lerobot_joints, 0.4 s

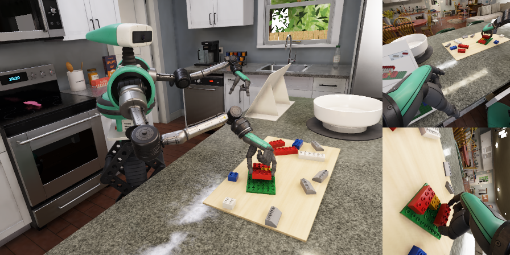R joints 7 65 -2 105 21 -85 29, 444 -555 971, -22 -46 -86, 90 -44 0, 36, tips 13 15 124, 13 86 125, 6 45 63, -10 43 56, -22 42 51. L joints 75 16 -32 44 82 -92 -24, 603 95 1082, -38 -31 -87, -62 79 -1, 72, tips 15 12 123, 16 -106 124, 6 -43 75, -10 -40 67, -21 -39 59. Torso joints 311. Base. Camera 90 -1308 1468, 15 92 -36, 98 -18 -7
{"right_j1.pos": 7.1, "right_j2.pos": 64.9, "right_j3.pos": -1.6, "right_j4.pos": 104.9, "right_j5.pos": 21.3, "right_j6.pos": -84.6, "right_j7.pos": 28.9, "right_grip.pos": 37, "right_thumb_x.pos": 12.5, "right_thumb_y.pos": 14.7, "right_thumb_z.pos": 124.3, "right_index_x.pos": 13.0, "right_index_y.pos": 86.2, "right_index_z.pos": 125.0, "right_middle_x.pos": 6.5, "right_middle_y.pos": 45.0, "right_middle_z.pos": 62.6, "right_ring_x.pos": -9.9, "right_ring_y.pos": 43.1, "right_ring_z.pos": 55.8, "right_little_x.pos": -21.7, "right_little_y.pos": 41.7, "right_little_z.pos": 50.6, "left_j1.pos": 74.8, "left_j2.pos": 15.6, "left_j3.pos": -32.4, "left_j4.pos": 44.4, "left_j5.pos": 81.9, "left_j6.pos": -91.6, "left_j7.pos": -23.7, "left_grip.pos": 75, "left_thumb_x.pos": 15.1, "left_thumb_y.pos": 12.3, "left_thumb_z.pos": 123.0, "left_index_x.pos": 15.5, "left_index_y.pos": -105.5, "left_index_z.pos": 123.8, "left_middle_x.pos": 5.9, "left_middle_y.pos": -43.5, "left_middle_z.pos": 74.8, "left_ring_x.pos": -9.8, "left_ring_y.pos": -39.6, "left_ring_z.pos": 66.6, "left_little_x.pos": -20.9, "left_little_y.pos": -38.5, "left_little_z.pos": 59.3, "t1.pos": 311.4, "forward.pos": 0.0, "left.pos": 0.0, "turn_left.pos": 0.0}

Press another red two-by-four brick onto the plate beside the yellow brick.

{"right_j1.pos": 7.0, "right_j2.pos": 63.6, "right_j3.pos": -1.2, "right_j4.pos": 105.2, "right_j5.pos": 22.6, "right_j6.pos": -84.1, "right_j7.pos": 29.2, "right_grip.pos": 22, "right_thumb_x.pos": 16.3, "right_thumb_y.pos": 57.2, "right_thumb_z.pos": 110.5, "right_index_x.pos": 19.9, "right_index_y.pos": 38.3, "right_index_z.pos": 111.6, "right_middle_x.pos": 6.5, "right_middle_y.pos": 45.0, "right_middle_z.pos": 62.5, "right_ring_x.pos": -10.0, "right_ring_y.pos": 43.4, "right_ring_z.pos": 55.6, "right_little_x.pos": -21.3, "right_little_y.pos": 41.7, "right_little_z.pos": 50.5, "left_j1.pos": 74.8, "left_j2.pos": 15.6, "left_j3.pos": -32.4, "left_j4.pos": 44.4, "left_j5.pos": 81.9, "left_j6.pos": -91.6, "left_j7.pos": -23.7, "left_grip.pos": 75, "left_thumb_x.pos": 15.0, "left_thumb_y.pos": 12.0, "left_thumb_z.pos": 123.1, "left_index_x.pos": 15.7, "left_index_y.pos": -105.7, "left_index_z.pos": 124.2, "left_middle_x.pos": 5.8, "left_middle_y.pos": -43.5, "left_middle_z.pos": 74.7, "left_ring_x.pos": -9.8, "left_ring_y.pos": -39.7, "left_ring_z.pos": 66.3, "left_little_x.pos": -21.5, "left_little_y.pos": -38.4, "left_little_z.pos": 59.8, "t1.pos": 311.4, "forward.pos": 0.0, "left.pos": 0.0, "turn_left.pos": 0.0}
